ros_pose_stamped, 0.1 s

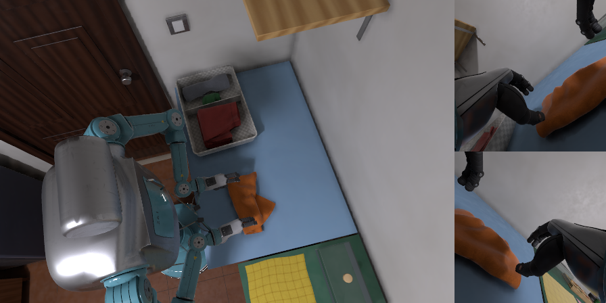R 401 -122 881, 59 0 -81, 81 0 59, 55, tips 15 12 124, 21 82 125, 4 82 125. L 400 66 881, 59 1 -81, -81 -1 -59, 54, tips 15 -12 124, 21 -81 125, 4 -82 125. Base. Camera 363 -256 2044, 5 37 -93, 95 -32 -7
right_pose: {position: {x: 0.4012, y: -0.1223, z: 0.8811}, orientation: {x: 0.674, y: 0.671, z: 0.219, w: 0.218}}
right_gripper: {position: 0.0547}
right_thumb: {thumb_x: 0.0150, thumb_y: 0.0121, thumb_z: 0.1242}
right_index: {index_x: 0.0208, index_y: 0.0817, index_z: 0.1251}
right_middle: {middle_x: 0.0041, middle_y: 0.0817, middle_z: 0.1251}
left_pose: {position: {x: 0.4004, y: 0.0662, z: 0.8806}, orientation: {x: -0.675, y: 0.670, z: -0.217, w: 0.220}}
left_gripper: {position: 0.0542}
left_thumb: {thumb_x: 0.0148, thumb_y: -0.0121, thumb_z: 0.1244}
left_index: {index_x: 0.0211, index_y: -0.0811, index_z: 0.1254}
left_middle: {middle_x: 0.0039, middle_y: -0.0816, middle_z: 0.1253}
base: {forward: 0.0000, left: 0.0000, turn_left: 0.000}

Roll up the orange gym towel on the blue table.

right_pose: {position: {x: 0.4077, y: -0.1267, z: 0.8959}, orientation: {x: 0.688, y: 0.686, z: 0.167, w: 0.169}}
right_gripper: {position: 0.0555}
right_thumb: {thumb_x: 0.0151, thumb_y: 0.0115, thumb_z: 0.1241}
right_index: {index_x: 0.0207, index_y: 0.0821, index_z: 0.1251}
right_middle: {middle_x: 0.0041, middle_y: 0.0820, middle_z: 0.1250}
left_pose: {position: {x: 0.4063, y: 0.0711, z: 0.8942}, orientation: {x: -0.690, y: 0.684, z: -0.165, w: 0.169}}
left_gripper: {position: 0.0551}
left_thumb: {thumb_x: 0.0150, thumb_y: -0.0115, thumb_z: 0.1244}
left_index: {index_x: 0.0211, index_y: -0.0815, index_z: 0.1254}
left_middle: {middle_x: 0.0040, middle_y: -0.0818, middle_z: 0.1252}
base: {forward: 0.0001, left: 0.0000, turn_left: 0.000}
